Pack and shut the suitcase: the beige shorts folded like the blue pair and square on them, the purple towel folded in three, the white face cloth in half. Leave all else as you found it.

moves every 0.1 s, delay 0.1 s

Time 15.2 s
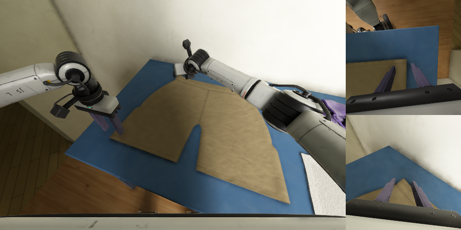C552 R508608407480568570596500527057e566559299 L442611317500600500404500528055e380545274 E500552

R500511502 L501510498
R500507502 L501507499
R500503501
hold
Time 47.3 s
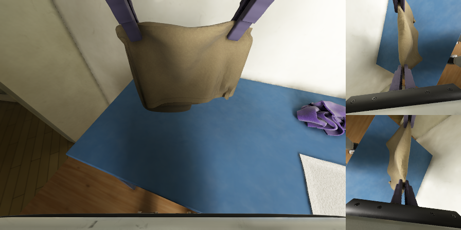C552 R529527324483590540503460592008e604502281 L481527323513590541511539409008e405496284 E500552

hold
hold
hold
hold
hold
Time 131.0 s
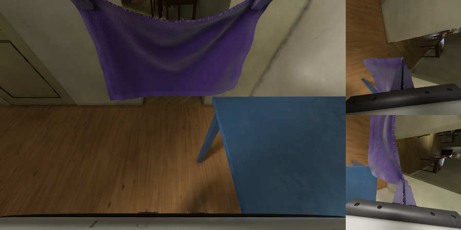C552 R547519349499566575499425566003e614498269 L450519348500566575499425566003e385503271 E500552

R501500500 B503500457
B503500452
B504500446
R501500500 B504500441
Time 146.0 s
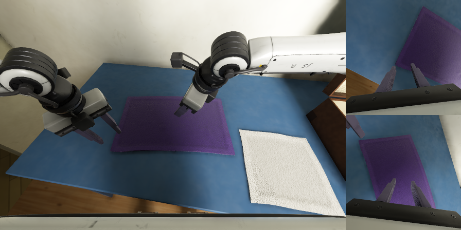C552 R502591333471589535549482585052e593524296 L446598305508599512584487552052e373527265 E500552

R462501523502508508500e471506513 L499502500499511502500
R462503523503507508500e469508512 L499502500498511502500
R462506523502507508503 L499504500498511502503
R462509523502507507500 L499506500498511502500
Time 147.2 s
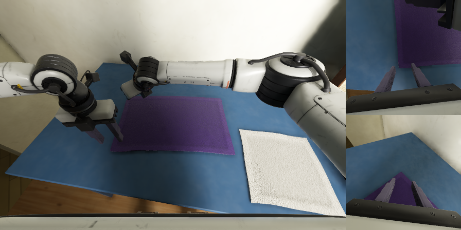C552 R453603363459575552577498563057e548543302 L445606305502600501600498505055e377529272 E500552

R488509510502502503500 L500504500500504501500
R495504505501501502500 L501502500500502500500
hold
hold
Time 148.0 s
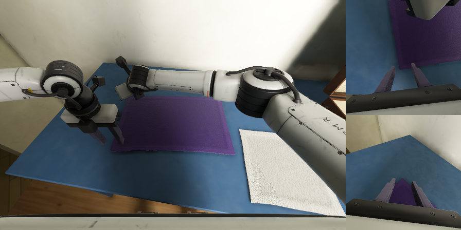C552 R447608367458572555579500561057e543546301 L445610305501600500600499500055e377530272 E500552

R498515504 L499516500500499497500
R498512503 L498513500500499498500
R498507502500500499500 L499508500500500499500
R499503501 L500504500
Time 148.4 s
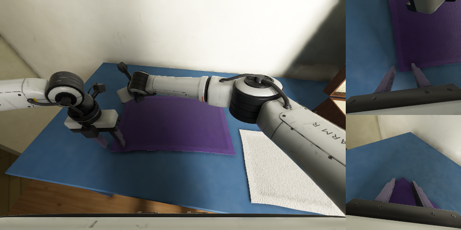C552 R446613368458573555579500561057e541549300 L445615305504600500600496501055e376533270 E500552

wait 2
R500500500
L500500500
R500502500 L500502500
R500504500 L500503500
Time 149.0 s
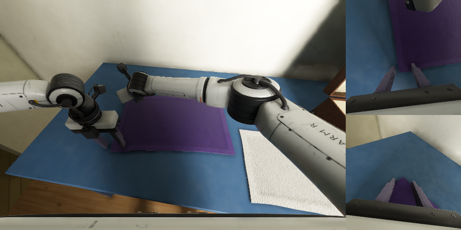C552 R446614368459573555579499561057e540549300 L445616305504600500600496501055e376533270 E500552

R500505500 L500504500
R500504500 L500504500
R500504500 L500503500
R500504500 L500503500
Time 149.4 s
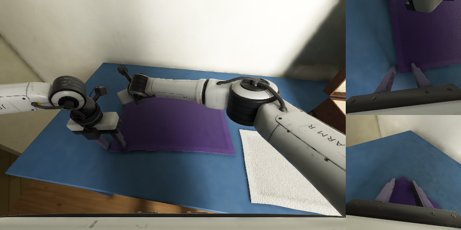C552 R446616368458573555579499561057e540550299 L445618305505600500600495501055e376534271 E500552

R500505500 L500503500
R500506500 L500504500
L500504500
L499504500
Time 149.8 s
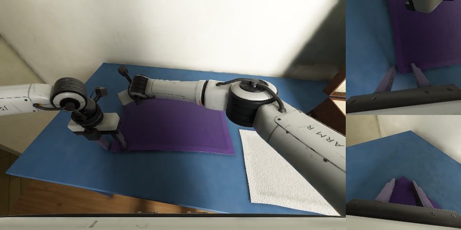C551 R446616369458572555579499561057e540551299 L445618305505600500600495501055e376534271 E500552

hold
hold
R500506500499500500493 L500504500500500500494
hold
R500506500499500499490 L501504500499500500487
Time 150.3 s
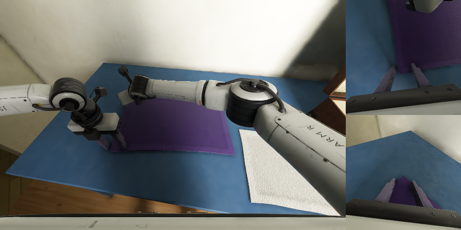C551 R446616369458572555579500561057e540551300 L445618305505600501600495501055e376534271 E500552

hold
L501504500500500501487
R501506500499500500490 L500503500500500501500
R501506500499500500490 L500504500499500501492
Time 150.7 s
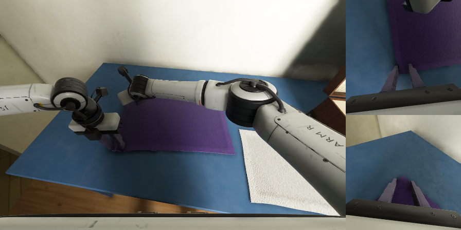C551 R446616369458572555579500561038e540551299 L446618305505600500600495500035e376534271 E500552

R501506500499501499490 L500504500
R501507500499501499490 L500504500500500500493
R501507500499500499490
L500504499500500501492
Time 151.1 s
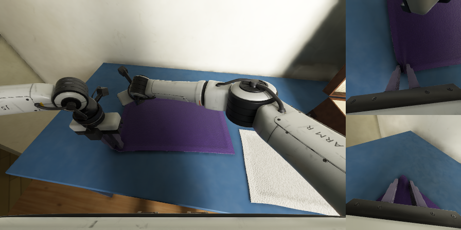C551 R446616369458572555579500561028e540551299 L446618305506600501600494500021e377534272 E500552

R501507500499500499490
R501506500499500499490 L500504499499500501494
R501506500499500499490 L500503499
R501507500499501499490 L500504499
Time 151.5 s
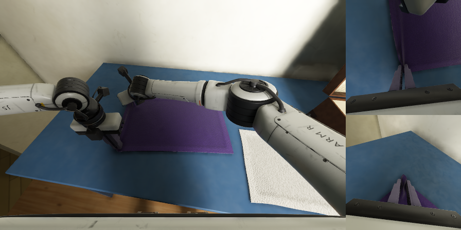C551 R445616369458572555579499561010e540551299 L447618305505600501600495500008e377534272 E500552

R501507500499501500495
R501506500499500500495 L500503499
hold
L500504499
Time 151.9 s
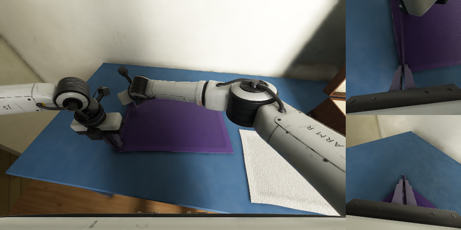C551 R445616368457572555579500561006e540551299 L447618305505600501600495500008e377534273 E500552

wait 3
R506502501 L504499499
R511496501 L509493499
R516488501 L513487499499500499500
R518482501 L516482500
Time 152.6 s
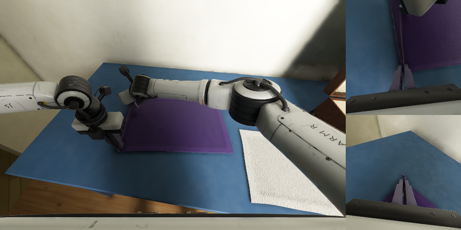C552 R449615368458572555579500561005e545549300 L450616305505600500600495500008e379533274 E500552

R518480501 L517480500500500499500
R519481501 L517481500500500499500
R520481501 L518482500
R520482501 L518482500500500499500
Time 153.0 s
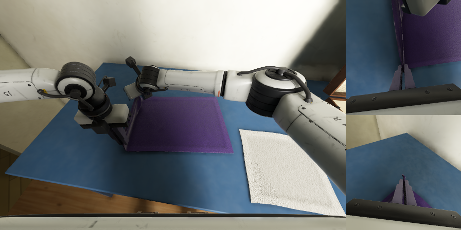C552 R457606368458572555579500561005e555545303 L457607305507600500600493500008e383530279 E500552

R521482501 L519483500
R522483500 L520484499499500499500
R522484501 L521485500499500498500e514490511
R522486501 L521487500
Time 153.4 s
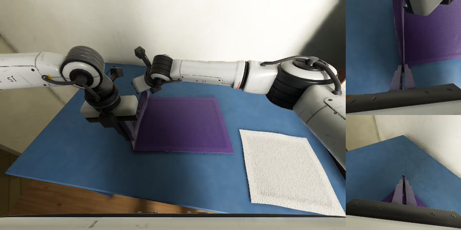C552 R466599368458572555579500561005e565540303 L466600305508600500600492500008e389526284 E500552

R524491501 L522492500500500499500
R526497500 L523497500500500498500
R526503500e521497497 L524503500
R525508501 L523508500
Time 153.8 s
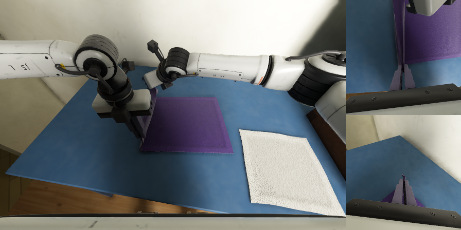C552 R477596368458572555579500561005e575539302 L476597305510599499599490501008e397525290 E500552

R524512501 L522512500500500499500
R523515500 L521514500500500498500
R521515500 L520515500500500498500
R521515500 L520516500
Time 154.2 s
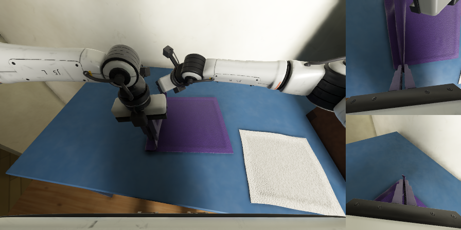C552 R487601368458572555579500561005e584542299 L486602305512599499599488501008e404529294 E500552

R521517500 L520517500500500499500
R520517501 L519517499500500498500
R518517500 L517516500
R516516500 L515515500
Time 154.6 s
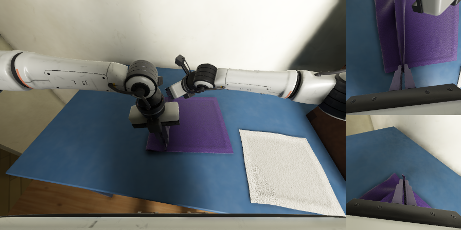C552 R496609368458572555579500561005e590545296 L494610305514599499599486501008e412533298 E500552

R512512501 L511512500500500499500
R508508501 L507508500
R504503500
R501501500
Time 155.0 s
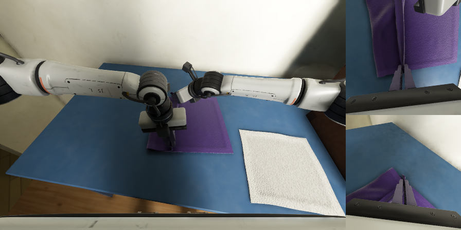C552 R501613368458572555579500561005e593547295 L499615305515599499599485501008e415536299 E500552

hold
L500500500
hold
R498496500
R496492500e497492503
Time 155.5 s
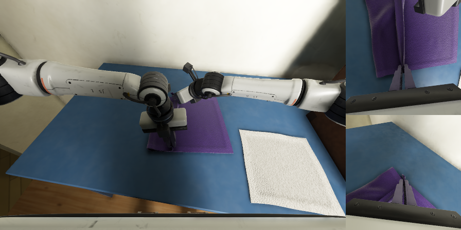C552 R501613368458572555579500561005e593547295 L499615305515599499599485501008e415536299 E500552

R492489500
R489488500
R486492500
R485498500
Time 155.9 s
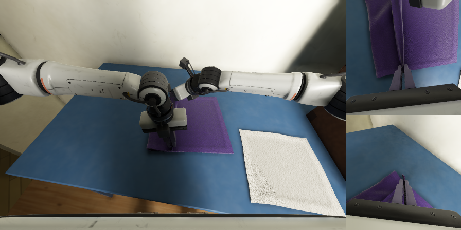C552 R496608368458573555579500561005e590544297 L499614305515599499599485501008e415535299 E500552

R486505500
R489509500
R492508500
R495506500
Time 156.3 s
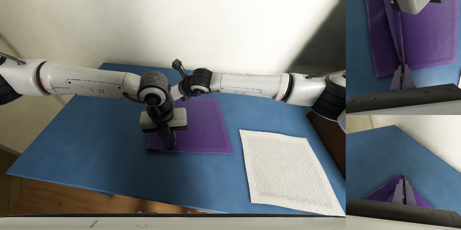C552 R491611368458573555579500561005e585546298 L499614305515599499599485501008e415535299 E500552

hold
hold
hold
R497496500 L498497500
R494491500 L495494500
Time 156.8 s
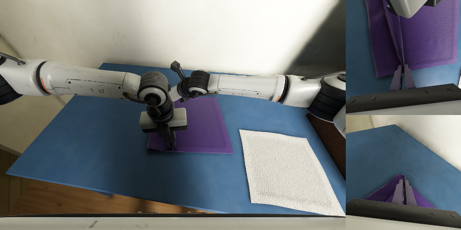C552 R491612368458573555579500561005e584547299 L499614305515599499599485501008e414535299 E500552

R490486500 L492490500
R487483500 L490488500
R487481501 L489488500
R487481501 L489488500e488489495
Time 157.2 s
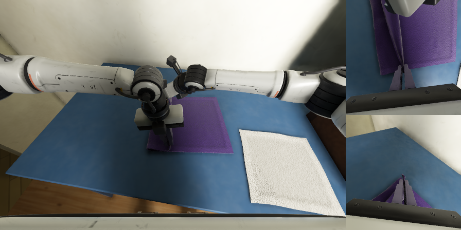C552 R486605368458573555579500561005e581543300 L495610305515599499599485500008e410533297 E500552

R486482500e489488504 L489487500e490490495
R486482500 L489487499
R486483500 L489488499
R488485501 L490491500
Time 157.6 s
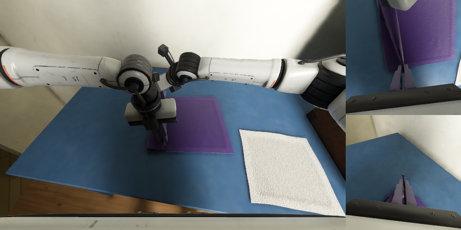C552 R480597368458573555579500561005e576539302 L490604305515599499599485500008e405529295 E500552

R496494501 L497497500
R507504501 L505504499
R513512500 L510509499
R515515500 L511511500
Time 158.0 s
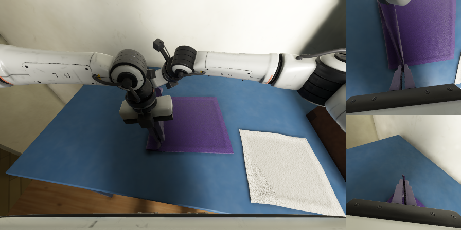C552 R480596368458573555579500561005e577539301 L490604305515599499599485500008e406530295 E500552

R515517500 L511512500
R515518501 L511513500
R514519500 L512512500
R513518500 L511512500
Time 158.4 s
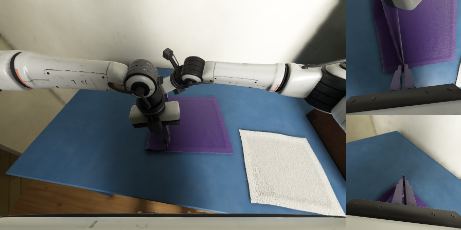C552 R486604368458572555579500561005e583543300 L495609305515599499599485500008e411533298 E500552

R512517500 L509511500
R509516500 L508509500
R507512500e503502499 L505506500
R505508500 L503504500
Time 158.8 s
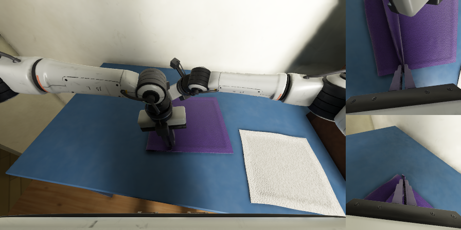C552 R491611368458573555579500561005e585546298 L498614305515599499599485501008e415535299 E500552

R502503500 L502502500
hold
hold
R500500500500500500537 L500500500500500500528
hold
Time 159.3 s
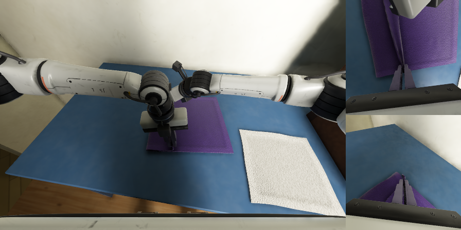C552 R492612368458572555579500561005e586546298 L499614305515599499599485501008e415535299 E500552

hold
hold
hold
hold
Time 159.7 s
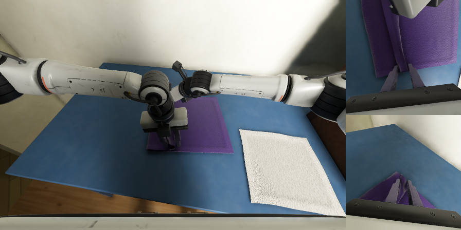C552 R492612368458572555579500561042e586546298 L499614305515599499599485501036e415535299 E500552

R502500500 L501499500500500500503
R510498500 L506496500
R521495499500500500505 L511492500
R532489496 L510486501
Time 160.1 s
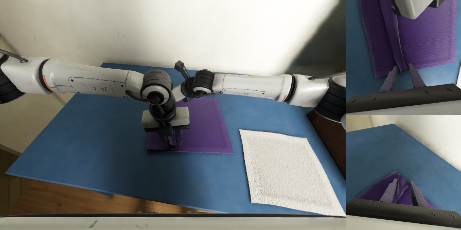C552 R497611368458572555579500561047e590545297 L502612305515599499599485500039e418534300 E500552

R537484493 L506480501500500500504
R538480492 L503475502e502485500
R537479491499500499503 L502474502e499482499
R538481489497502499500 L500478504502501500500e499487499
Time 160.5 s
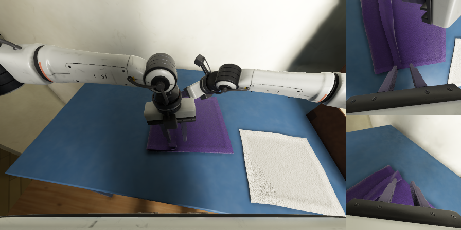C552 R514602365459573555579500561050e605540289 L504602306515599499599485500043e419528300 E500552

R539484487494505498500 L498483506503502500503e496490498
R540486484491507497500e522483483 L496487509503502499500e493492497
R539488481490508497500e519484482 L493488512504503499500e492495497
R538489479490508497500e517486482 L491489515505504500500
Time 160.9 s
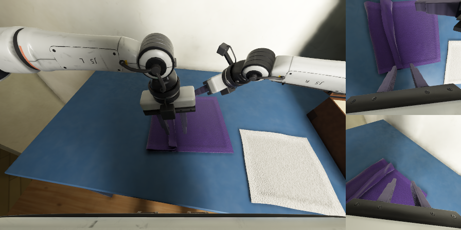C552 R531596358466580550585503553050e615533281 L502595310516599504599484496046e416525299 E500552

R538491476489508497503 L490491517505503500500
R537491474489508497500 L489492520504503499500
R534492472489508497500 L490493522504503499504
R531494469488509497500 L492494525505503500500
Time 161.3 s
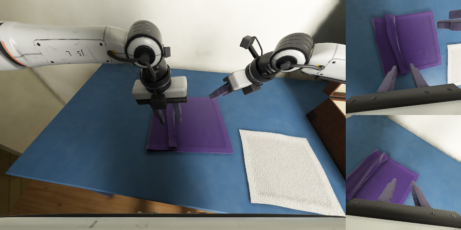C552 R548592346475588540591507541053e623529271 L497592318517598510598484490046e412524297 E500552

R527495467487510496500 L496495528507504500506
R519499466487510496500 L503497530509507499500
R511502467487510496500 L511500531511508498506
R506505466488509497500e499493499 L522502531512509498500
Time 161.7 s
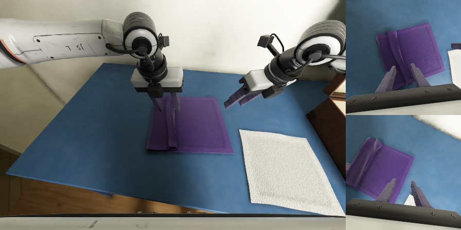C552 R556591331485595526596509525053e626527267 L498590332520596521596484479053e412524297 E500552

R504508465489508497503 L530503532513509499500
R502510466490508497500 L535503532513508499500
R500510469490508497500 L537503531512508498503e527502507
R499511473490508497500 L537503529512509498500
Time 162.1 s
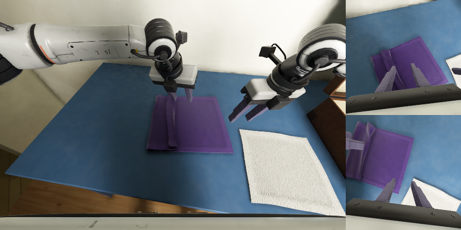C552 R557595316491599513599507512056e626526266 L513592346525590535592488463056e424526301 E500552

R498512477490507498500 L537504527513509498500
R497513481493505499500 L537508526512507498500
R495512485496503499500 L537511524510506498500
R493513488 L537515522509506498500
